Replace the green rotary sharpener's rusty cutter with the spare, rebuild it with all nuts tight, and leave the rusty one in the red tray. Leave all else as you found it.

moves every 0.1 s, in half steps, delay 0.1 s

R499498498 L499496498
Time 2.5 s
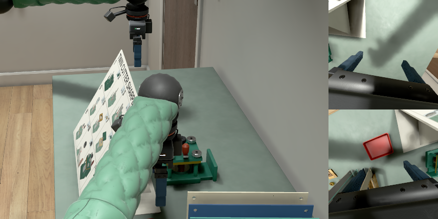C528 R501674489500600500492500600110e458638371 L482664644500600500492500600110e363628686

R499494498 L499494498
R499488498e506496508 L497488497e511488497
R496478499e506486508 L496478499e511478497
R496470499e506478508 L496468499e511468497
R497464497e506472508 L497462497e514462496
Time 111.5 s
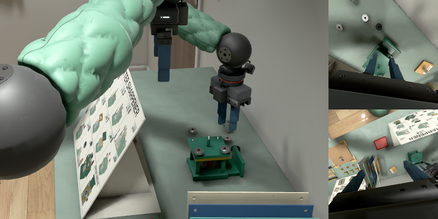C528 R501604489500600500492500600110e458568371 L546680568500600500551500414033e442592637

L489468453500574500500e519500470
L489476459500564500500e519500470
L491486466500554500500
L493500473500544500500
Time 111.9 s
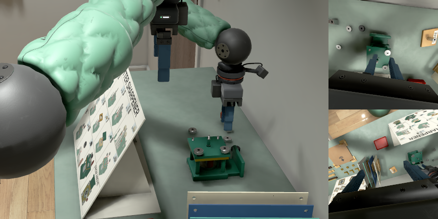C528 R501604489500600500492500600110e458568371 L544674559500600500506500400033e444589634

L494520479500534500500
L495530488500520500500
L497528495
L498516499
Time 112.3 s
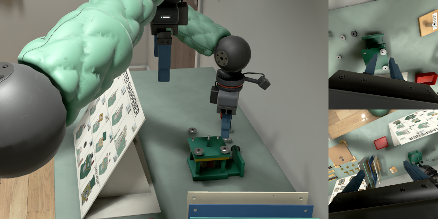C528 R501604489500600500492500600110e458567371 L543678555500600500480500402033e445592631

hold
L498496501500500500500
hold
hold
L498498499
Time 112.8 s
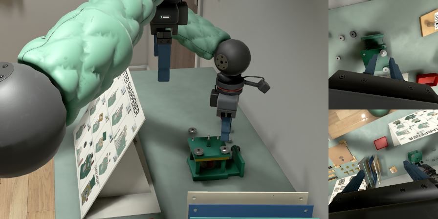C528 R501604489500600500492500600110e458567371 L543680555500600500480500402033e446593631

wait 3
L498512499
L498528501
L498538501e513528477
L498536499e513526477
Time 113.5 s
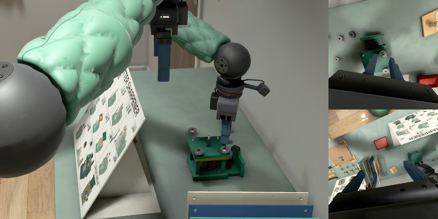C528 R501604489500600500492500600110e458567371 L543682555500600500480500402033e446595631

L498530499e513524477
L498522501
L498510499
hold
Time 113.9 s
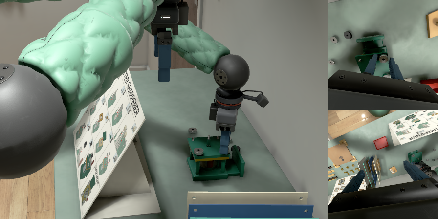C528 R501604489500600500492500600110e458567371 L543690555500600500480500402033e446597630

hold
L498496501500500500485
hold
hold
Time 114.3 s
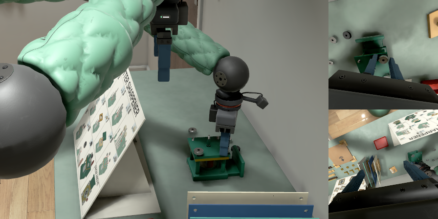C528 R501604489500600500492500600110e458567371 L543691555500600500480500402031e447598629

hold
hold
L498498499500500500492
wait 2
L498496499501454498500
L498496499501410498500e509512484
L498496501500388500500
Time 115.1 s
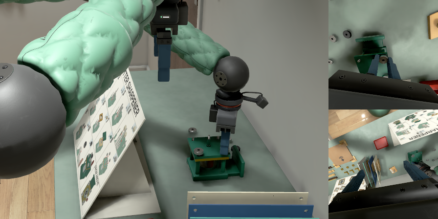C528 R501604489500600500492500600110e458568371 L543691555500600500491500400023e446598630

L498496501500384500500e512510481
L498496501500384500500
L498496501501384498500e509508484
L498496501501386498500
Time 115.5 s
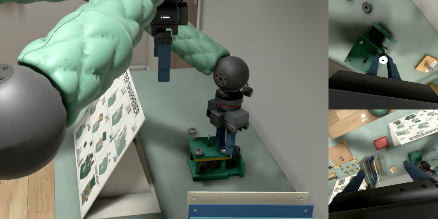C528 R501604489500600500492500600110e458568371 L543691555500600500566500425023e446598630

L498496501500384500500e510508482
L498496501500384500500
L498496501500386500500e512508481
L498496501500384500500
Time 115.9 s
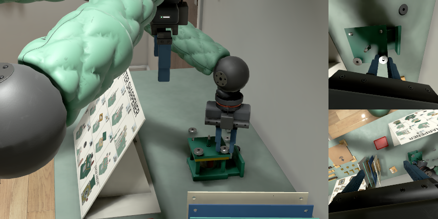C528 R501604489500600500492500600110e458567371 L544691555500600500600500496023e446598630

L498498501500384500500e510510482
L496496501500384500500
L496496501500384500500e512508481
L496496501500386500500
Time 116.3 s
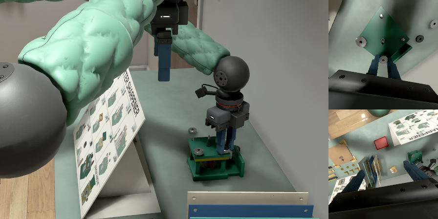C528 R501604489500600500492500600110e458567371 L544691555500600500571500571023e446597629

L496496501500386500500e509508484
L496496501500388500500
L496496501500386500500
L496496501500384500500e512512481
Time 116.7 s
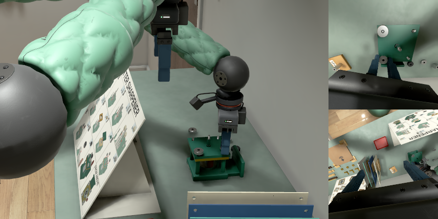C528 R501604489500600500492500600110e458567371 L544691555500600500498500600023e447597630

L496496501500386500500
L496498501500384500500e512510481
L496496501500386500500
L496496501500386500500e512508481
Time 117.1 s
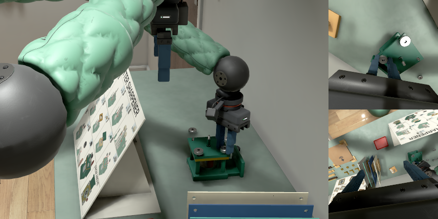C528 R501604489500600500492500600110e458567371 L544691555500600500426500567023e447597629

L496496499500386500510
L496496499500422500508
L496496499500466500500
L498496499
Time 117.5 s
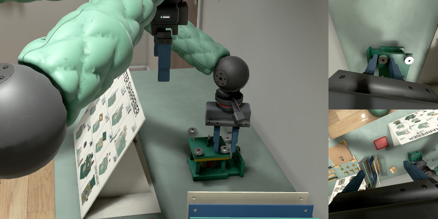C528 R501604489500600500492500600110e458567371 L543691555500600500400500500033e447597629

L498498499500502500500
L498498499500538500500e510506482
L498496499500580500500
L498494499500608500500
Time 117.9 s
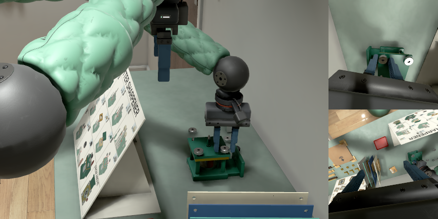C528 R501604489500600500492500600110e458567371 L543691555500600500400500499031e447597629

L498498501500614500500e509516484
L498498501500614500500
L498496499500614500500e512510481
L498496499500616500500
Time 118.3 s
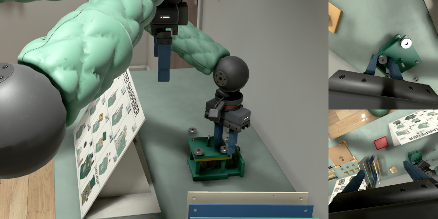C528 R501604489500600500492500600110e458567371 L543691555500600500433500575031e446597630

L498496499500616500500e512512481
L498498501500616500500
L498496499500614500500e510512482
L498496499502616501500
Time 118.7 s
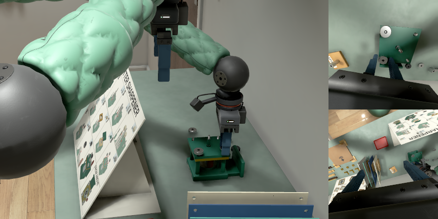C528 R501604489500600500492500600110e458568371 L543691555500600500509500600031e446597630

L498496499502614501500e513508479
L496500501500612500500
L498496499500614500500e509512484
L498496499500614500500
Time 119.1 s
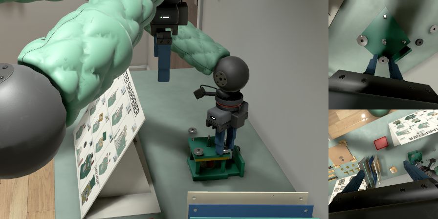C528 R501604489500600500492500600110e458568371 L543691555500600501579500562031e446597629

L498496499500614500500e512512481
L496498501500614500500
L498496499500614500500e512510481
L498496499500616500500
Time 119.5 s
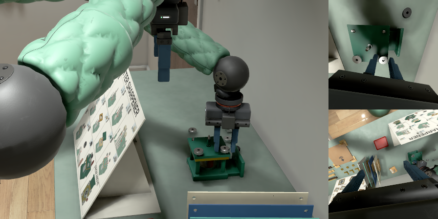C528 R501604489500600500492500600110e458568371 L543691555500600500599500486031e446598630

L498496499500616500500e510512482
L496498501500614500500
L498498501500614500500e512512481
L498498501500616500500
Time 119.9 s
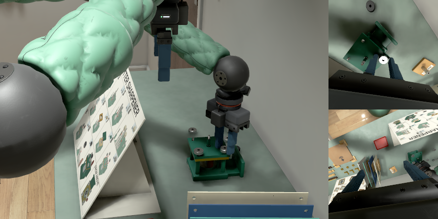C528 R501604489500600500492500600110e458567371 L543690555500600500557500418031e446598630

L500494500500612500487e512510481
L498496499500586500500
L498496499500542500500
L496496499
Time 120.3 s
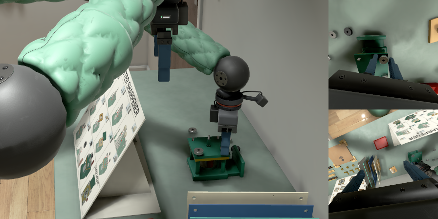C528 R501604489500600500492500600110e458568371 L544691555500600500490500400031e447598629

hold
hold
hold
L498498499501472498492
L498498499501428498500e510512482
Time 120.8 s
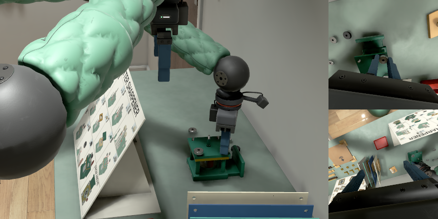C528 R501604489500600500492500600110e458568371 L543691555500600500481500402024e446598630

L498498501500396500500
L498498501500388500500e512510481
L498498501500384500500
L498498501500386500500e509510484
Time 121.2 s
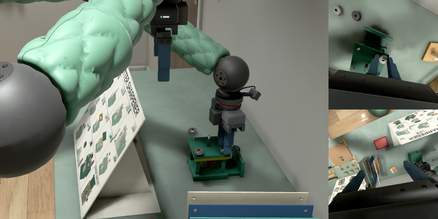C528 R501604489500600500492500600110e458567371 L543690555500600500542500409023e446598630

L498498501500386500500
L498498501500386500500e510508482
L498498501500386500500
L498498501500386500500e512510481
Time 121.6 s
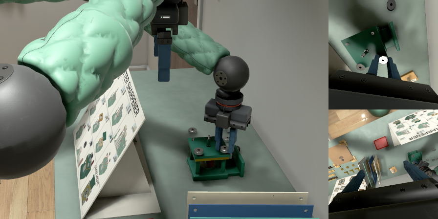C528 R501604489500600500492500600110e458567371 L544690555500600500595500468023e446598630

L498498501501386498500
L496498501502384501500e510510482
L496498501500386500500
L496498501500384500500e509510484
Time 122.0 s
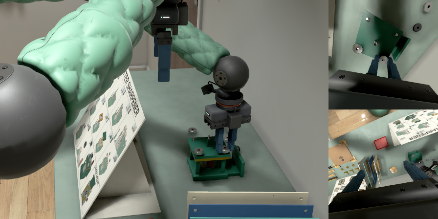C528 R501604489500600500492500600110e458567371 L544690555500600500593500538023e446597629

L496498501500384500500
L496498501500386500500e512508481
L496498501500386500500
L496498501500386500500
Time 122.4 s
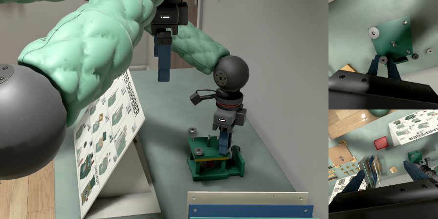C528 R501604489500600500492500600110e458567371 L544690555500600500526500597023e446597630

L496498501500386500500e509514484
L496498501500384500500
L496498501500384500500e512508481
L498498501500386500500
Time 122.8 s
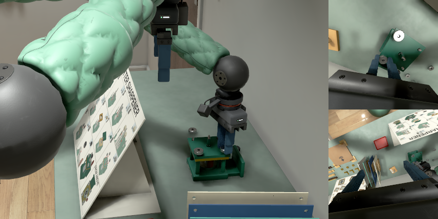C528 R501604489500600500492500600110e458568371 L544690555500600500456500590023e446597630

L498498501500384500500e510508482
L498498501500384500500
L498498501500406500510
L496498501500448500508
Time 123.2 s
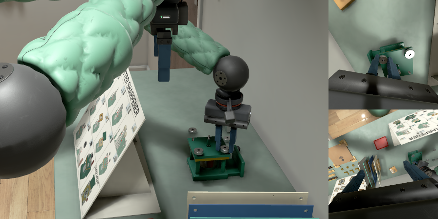C528 R501604489500600500492500600110e458567371 L544690555500600500402500520023e447597629

Le509506484
hold
hold
hold
